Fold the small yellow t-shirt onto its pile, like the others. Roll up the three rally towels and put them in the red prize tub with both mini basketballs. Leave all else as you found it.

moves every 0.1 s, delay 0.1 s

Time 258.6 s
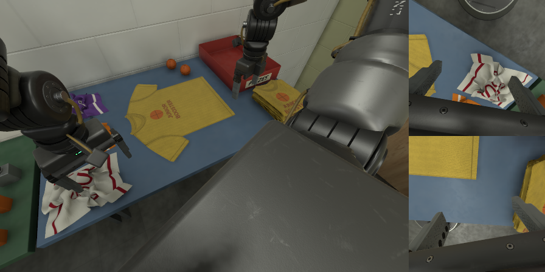C554 R536603380500600500571500571110e585506353 L439594294500600500429500429110e417483249 E455554

hold
B500500498
B500500491
B500500481
B500500471
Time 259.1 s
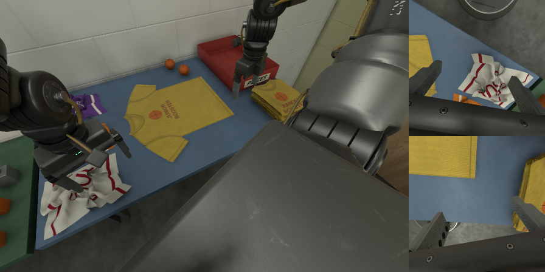C554 R537603380500600500571500571110e585506353 L439594294500600500429500429110e418483249 E455554

R502500500 B500500462
B500500454
L501500500 B500500446
R501500499 B500500439
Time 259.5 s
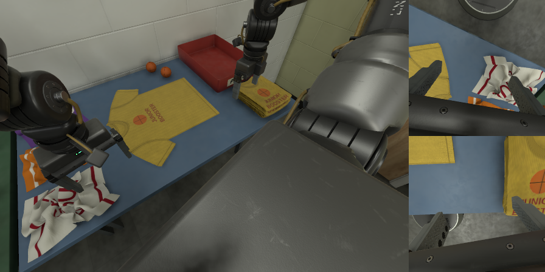C554 R537603380500600500571500571110e585506353 L439594294500600500429500429110e417483249 E455554

B500500433
B500500427
L501499500 B500500422
B500500420
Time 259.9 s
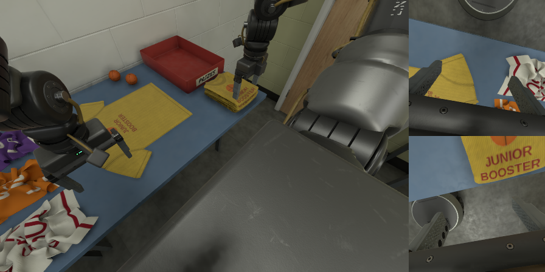C554 R537603380500600500571500571110e586506353 L440594294500600500429500429110e417483249 E455554

B500500418
L500500500 B500500416
B500500414
R501499500 B500500415
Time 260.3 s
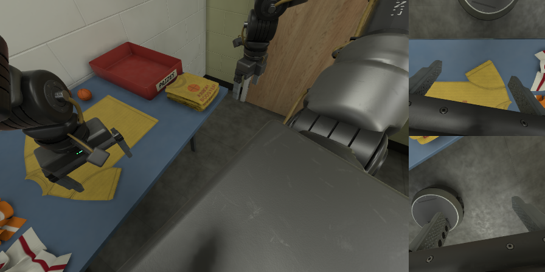C554 R537603380500600500571500571110e586506353 L440594294500600500429500429110e418483249 E455554

B500500417
B500500419
B500500424
R499500499 L499500499 B500500428
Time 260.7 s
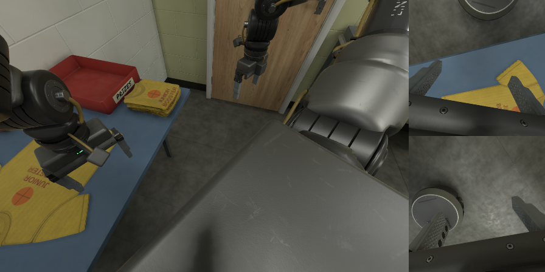C554 R537603380500600500571500571110e586506353 L440594294500600500429500429110e417483249 E455554

B500500435
B500500441
B500500449
R499499500 L499500499 B500500456
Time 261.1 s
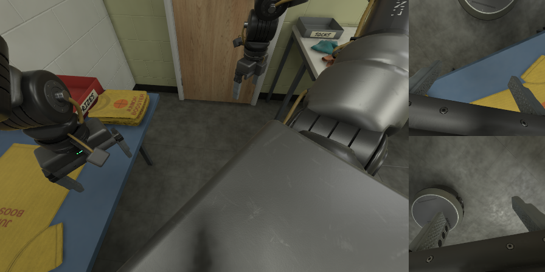C554 R537603380500600500571500571110e586506353 L439594294500600500429500429110e417483249 E455554

B500500465
R498499500 L499500499 B500500474
B500500484
R498500500 L499500499
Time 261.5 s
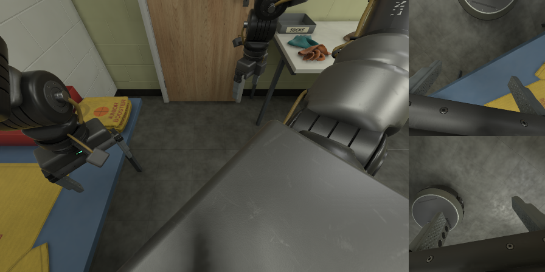C554 R537603380500600500571500571110e585506353 L439594294500600500429500429110e417483249 E455554

B507500499
B520500501
R498500501 B536500501
R496502503 B548500500
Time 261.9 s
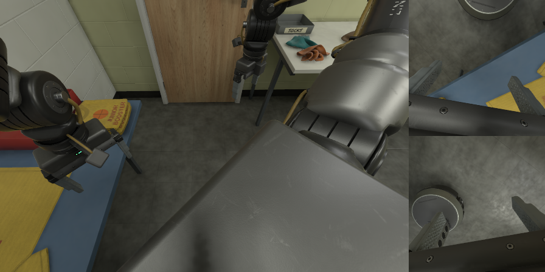C554 R536603381499600501571500571110e584506355 L439594294500600500429500429110e416483250 E455554

B557500500
B561500500
B561500500
B559500500
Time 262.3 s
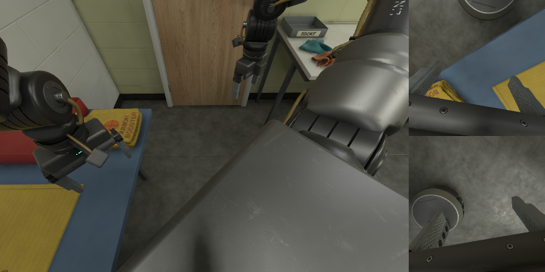C554 R536603380500600500571500571110e585506353 L439594294500600500429500429110e418483248 E455554

B553500500
B542500500
B529500500
B514500500
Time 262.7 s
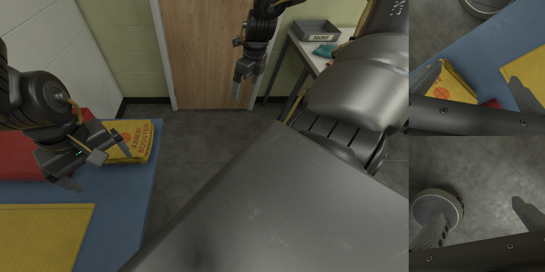C554 R537604380500600500571500571110e586506352 L440594294501600499429500429110e418483247 E455554

B504500504
B499500513
B499500526
R497500501 L497501500 B500500539
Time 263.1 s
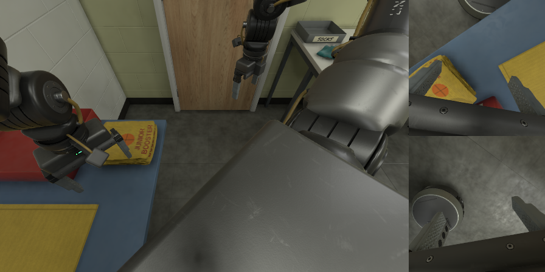C554 R536603380500600500571500571110e584506354 L439594294500600500429500429110e416483249 E455554

B500500549
B500500559
L500499498 B500500565
R500499498 B500500572
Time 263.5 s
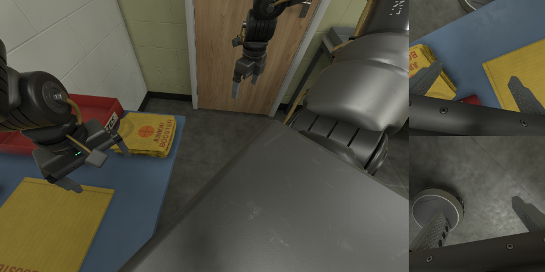C554 R536603380500600500571500571110e585506353 L439594294500600500429500429110e417483248 E455554

B500500577
B500500581
R498500500 B500500582
L499500499 B500500581
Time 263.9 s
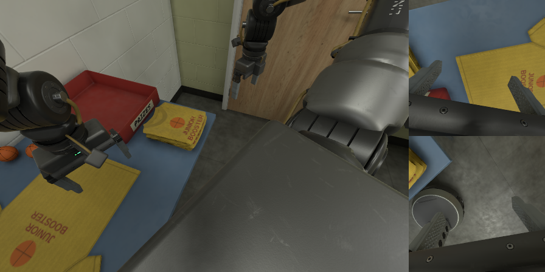C554 R536603380500600500571500571110e585506353 L439594294500600500429500429110e417483248 E455554

R500499499 B500500579
B500500576
B500500569
R501500500 B500500562
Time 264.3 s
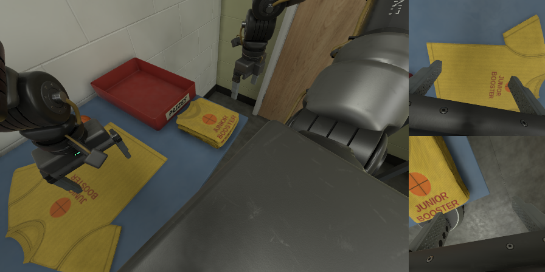C554 R536603380500600500571500571110e585506354 L439594294500600500429500429110e417483248 E455554

B500500552
B500500543
L502500500 B500500531
R502500500 B500500521
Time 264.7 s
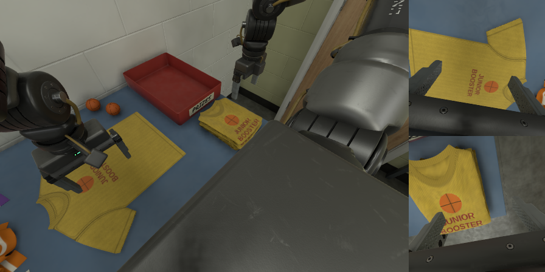C554 R536603380500600500571500571110e585506354 L439594294500600500429500429110e417483248 E455554

hold
R502500500 L501499501
hold
hold
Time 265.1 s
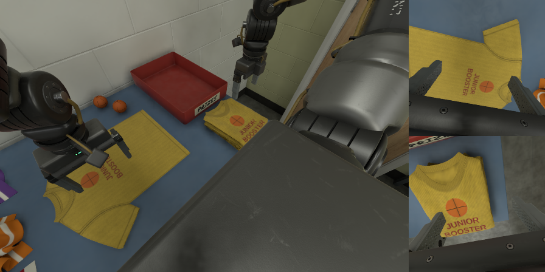C554 R536603380500600500571500571110e585506353 L439594294500600500429500429110e417483249 E455554

hold
hold
E508500
E531500
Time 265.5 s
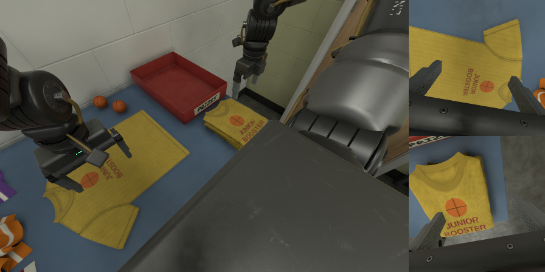C554 R537603380500600500571500571110e586506353 L440594294500600500429500430110e417483249 E455554

E564501
E598501
E620502
E627502
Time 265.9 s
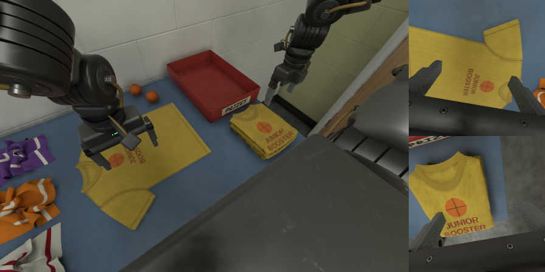C554 R582603360500600500590500544110e620506318 L462594310500600500410500456110e427483274 E474554

E617502
E590501
hold
hold
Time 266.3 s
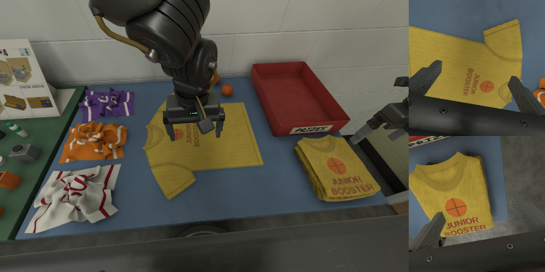C555 R627603314500600500600500503110e643506261 L497594318500600500400500497110e450482300 E498554

hold
hold
hold
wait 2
R496496502500496500495 L488501515500492500495
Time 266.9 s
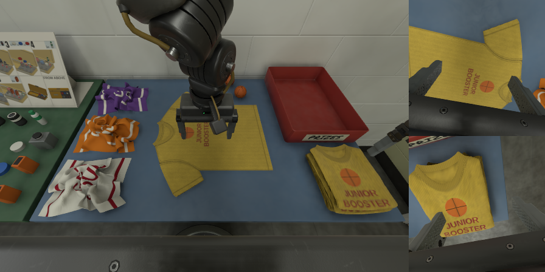C555 R629603310500600500600500500110e644506256 L500594318500600500400500500110e452482301 E500554

R493493503500493500491 L475502529500484500489
R490490505500491500500 L468503538500480500500
R490490506500491500495 L468504537500480500495
R490490505500490500500 L471505535500480500500e474515517
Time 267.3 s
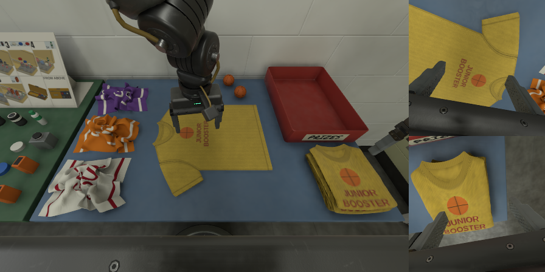C555 R627600311500600500600500509096e642503257 L491595329500600500402500480094e443485306 E500554

R492491504500490500496 L473506533500480500494e470521522
R492491505500490500500 L474508532500480500500e469525523
R491490505500491500495 L474509532501480500495e475523519
R490490504500491500500 L476511530501481500500e481522515
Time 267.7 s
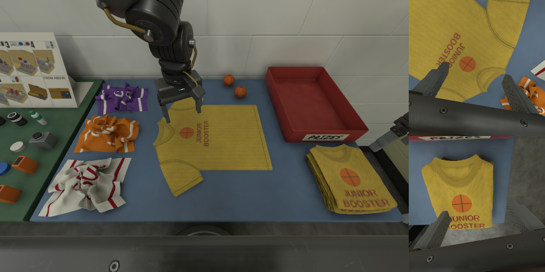C555 R623597313500600500597500523087e639500259 L480597342500600499411500453083e431494315 E500554

R491490504500491500496 L478510529501481501494e482523515
R492491504500491500500 L480511526500481501500
R492491505500491500495 L480511526500481500495e487522513
R491491505500490500500 L481513525500481500500e489520511
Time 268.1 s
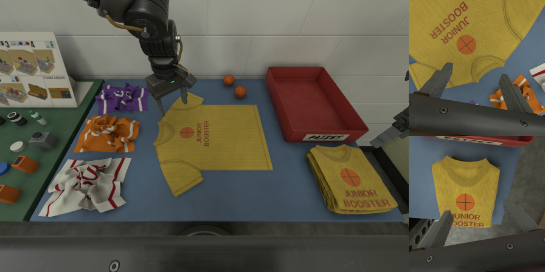C554 R620593315500600500594500535078e637496261 L471602354500600499427499432072e425503320 E500554

R490490505500490500496 L483513524501481500494e490522511
R490490504500491500500 L485513522501482500500
R491490505500491500495 L487513521500482500500
R492491505500491500500 L488514520500482500500e496521509
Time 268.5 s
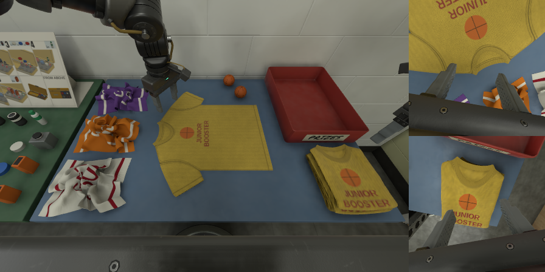C555 R616589317500600500588500547069e634493262 L465607363500600500447500415066e422511324 E500554

R492491505500491500496 L489515519500482500495e495525510
R491491504500491500500 L489518518501482500500
R491490504500490500495 L490520516501482500500
R491490504500490500500 L492522514500483501500
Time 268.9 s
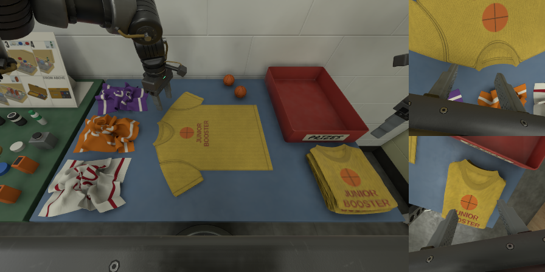C555 R612585319501600500582499558060e631490263 L460613371500600500470500405061e421520328 E500554

R491491505500491500496 L493523514500483501495
R491491505500491500500 L494525514500483500500
R492492505500491501500e497498503 L494524512501484500500
R494494503e500501502 L496516507501490500500
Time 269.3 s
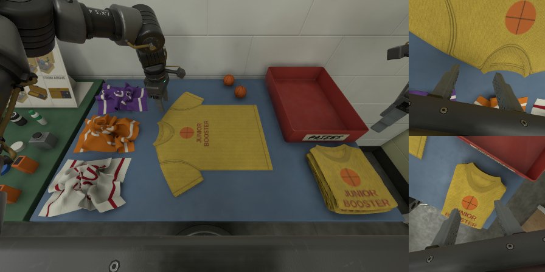C555 R609582321500600500573500568056e628487265 L457623376500600499493499400056e423530331 E500554

R498497501500498500500e501502502
hold
L501499499500500500500
hold
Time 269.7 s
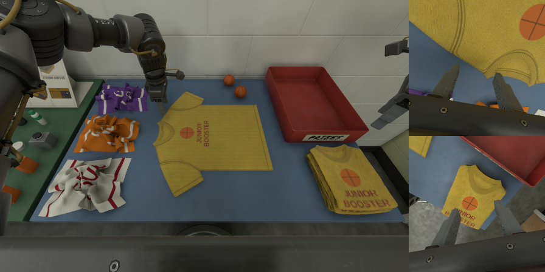C554 R608581321500600500571500571056e628488265 L457626377500600500499500400056e423531331 E500554

hold
R501500499
R503500498501499500500
R505499497502497500500
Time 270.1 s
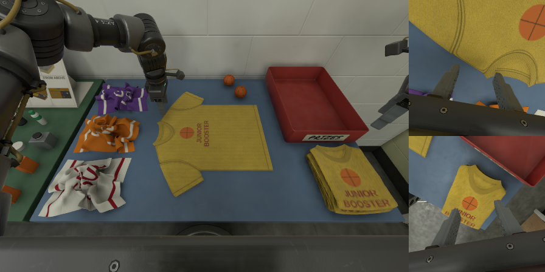C555 R608581321500600500571500571056e629488264 L457626377500600500500500400056e423531331 E500554

R507499497504496500500
R510499496505495500500e508503484
R511499495505495501500e509503481
R512499494506494501500e511505478
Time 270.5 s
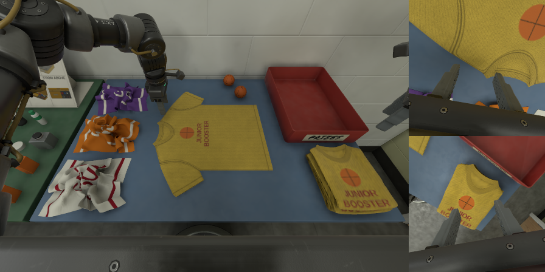C555 R612580320500600506567496574056e632489258 L457626377500600500500500400056e423531331 E500554

R513500493507492500500e513509476
R513502493508491500500e514512474
R512503492508490500500e515514473
R511505493509489500500e516517472
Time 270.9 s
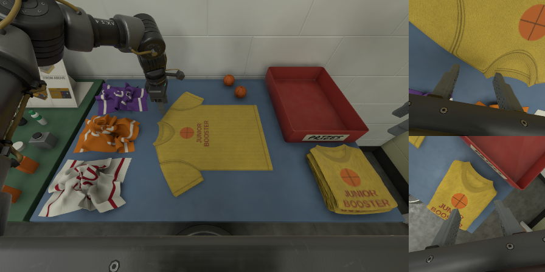C555 R617581317498599515558489581056e638494248 L457626377500600500500500400056e423531331 E500554

R508507494510488500500e517522472
R506509497511488501500e519527472
R503510500511488503500
R501512504511489505500
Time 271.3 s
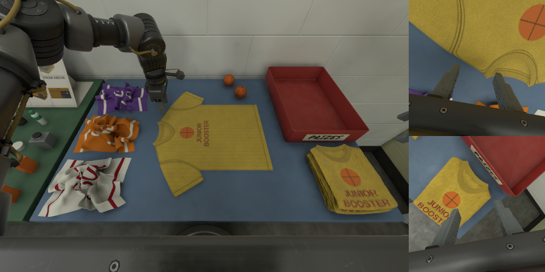C555 R620584315493596529545477587056e645504237 L457626377500600500500500400056e423531331 E500554

R497515509511490507500e522546484
R493518516511492510500e522554491
R487520523511493513500e520560501
R481520530510493515500e517562511
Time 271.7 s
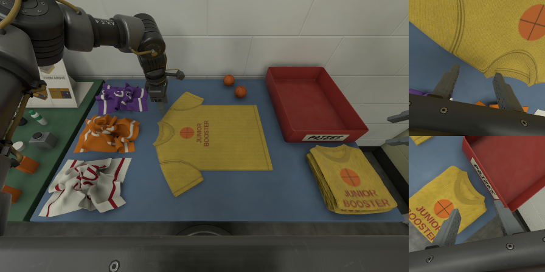C554 R618590320478588541536468588056e654525233 L457626377500600500500500400056e423531331 E500554

R473519537509492516500e513565524
R465518542508491516500e508562535
R456516547508489515500e502559545
R448512549507488514500e496550553
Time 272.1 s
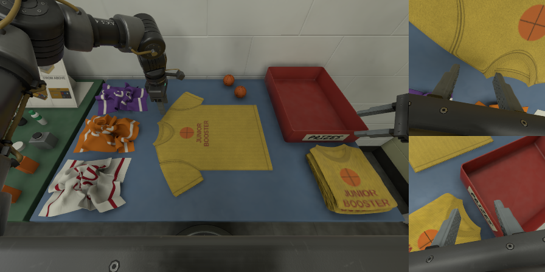C554 R606597335454576547533465588056e657550246 L457626377500600500500500400056e423531331 E500554

R442507549507486511500e489538561
R436500548508484508500e483526565
R430496546508482505500e476518570 L499500500
R428492541508482502500e471508570
